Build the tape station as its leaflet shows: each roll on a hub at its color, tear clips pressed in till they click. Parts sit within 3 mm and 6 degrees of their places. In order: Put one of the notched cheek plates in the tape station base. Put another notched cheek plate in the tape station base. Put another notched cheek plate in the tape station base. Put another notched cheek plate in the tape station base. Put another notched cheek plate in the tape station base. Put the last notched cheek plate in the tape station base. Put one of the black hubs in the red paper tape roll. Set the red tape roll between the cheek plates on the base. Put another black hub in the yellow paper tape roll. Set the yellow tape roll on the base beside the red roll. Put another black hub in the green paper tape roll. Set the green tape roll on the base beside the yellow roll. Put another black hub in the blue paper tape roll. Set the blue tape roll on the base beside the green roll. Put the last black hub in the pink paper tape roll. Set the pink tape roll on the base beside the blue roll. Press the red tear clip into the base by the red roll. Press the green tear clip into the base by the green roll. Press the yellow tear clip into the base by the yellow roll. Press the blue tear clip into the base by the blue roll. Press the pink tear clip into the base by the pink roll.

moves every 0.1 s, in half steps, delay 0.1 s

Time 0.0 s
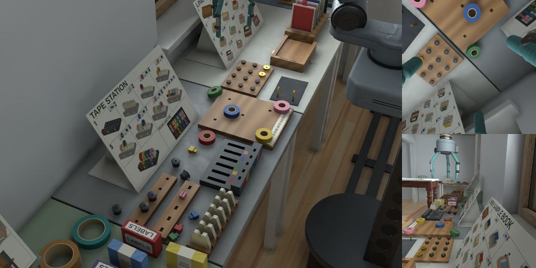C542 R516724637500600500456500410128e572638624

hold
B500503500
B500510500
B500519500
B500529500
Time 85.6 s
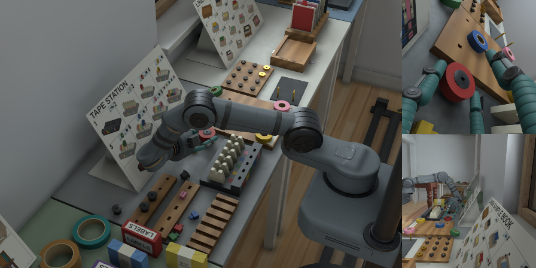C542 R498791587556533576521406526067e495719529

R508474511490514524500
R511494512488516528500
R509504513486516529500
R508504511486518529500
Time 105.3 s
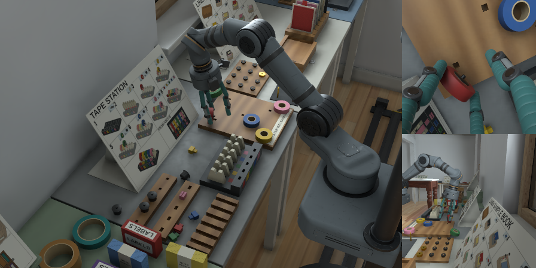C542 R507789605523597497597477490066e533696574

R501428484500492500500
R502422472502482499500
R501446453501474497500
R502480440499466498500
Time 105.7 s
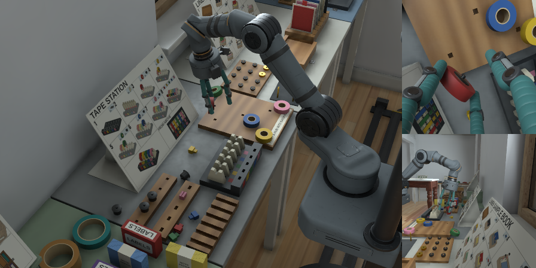C542 R507775599523597501597477502066e537687567

R503498437499464498500
R504498436499464498500
R503498434499464498500
R503500437499464498500
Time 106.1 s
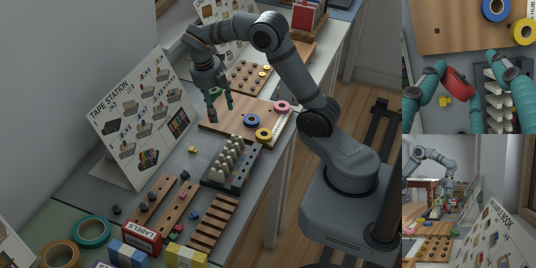C542 R508774585523597508593476529066e541681556

R503500437497464499500
R503500437497464499500
R503500437500464500500
R502498436500464500500
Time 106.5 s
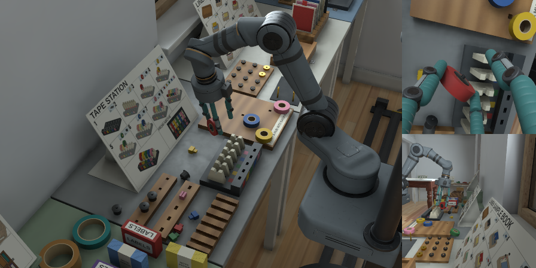C542 R509775570519597515579476556066e545676547

R502498436497464499500
R501500438497464499500
R502500440499464498500
R503500437499464498500
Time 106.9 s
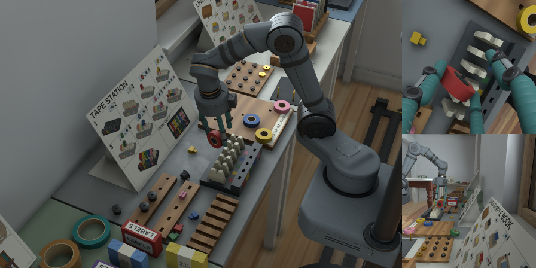C542 R509775558515597519562476574066e548673539

R502500436499464498500
R502502440500466500500
R502512454498476501500
R501518473497484499500
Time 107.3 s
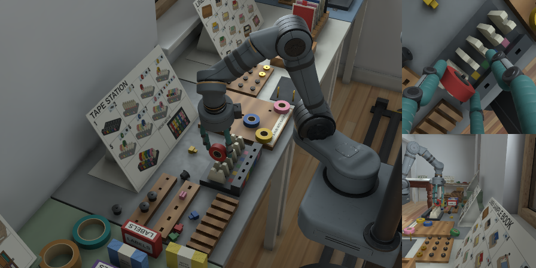C542 R510776544510597522541476588066e551671533

R499514488
hold
R500500500
hold
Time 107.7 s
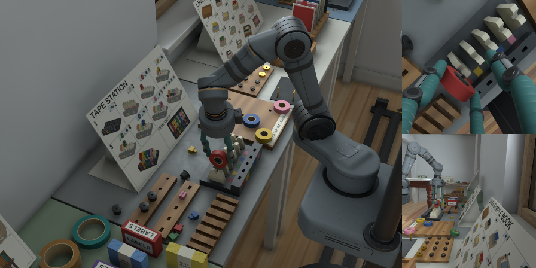C542 R510777543510597522540476589066e550672533

hold
hold
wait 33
R502502499498504501500
R501504497498506501500
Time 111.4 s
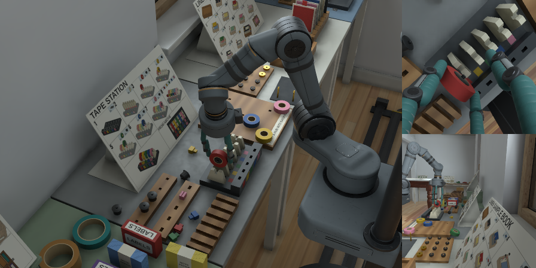C542 R510778543510597521541477588066e550672533

R500506500
R500510500500502500500
R500514500
R500516500
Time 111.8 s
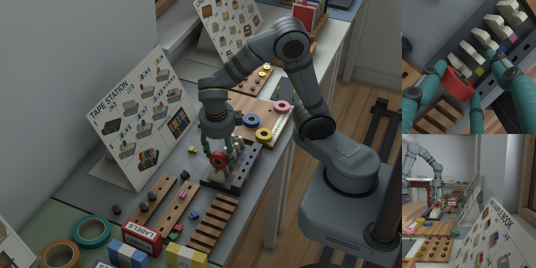C542 R510780543510597521543477587066e549672533

R502522499
R500526500
R500526500
R501524497
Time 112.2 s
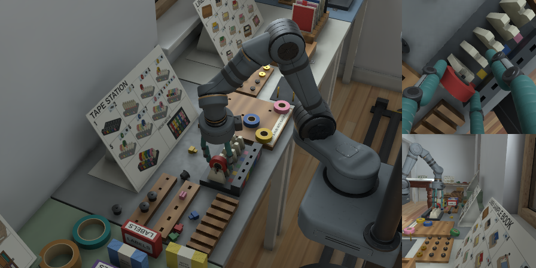C542 R510785543511597521543477587066e545674533

R502520499
R500514500
hold
R500502500
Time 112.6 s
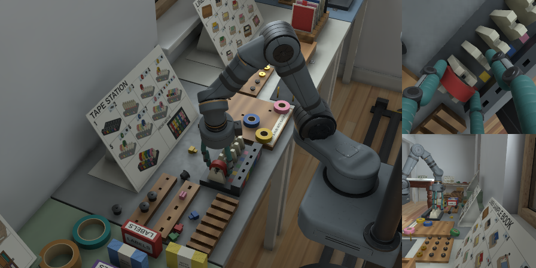C542 R510789543510597521543477587066e543675532

hold
hold
hold
hold
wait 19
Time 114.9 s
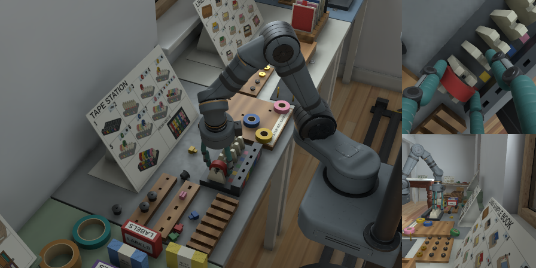C542 R510789543510597521543477587066e543675532

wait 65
R501500502500500500510
R502498503500500500509
hold
R500496500
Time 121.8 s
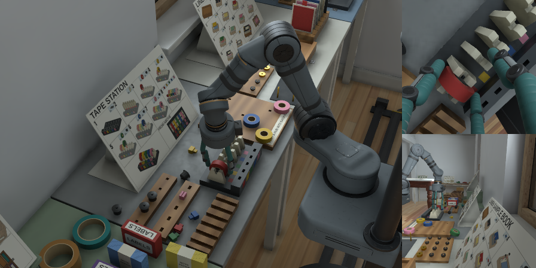C542 R510788544510597521543477587075e544674533

R500480500
R497460499500502500473
R482446491500508500500
R466448482500516500500
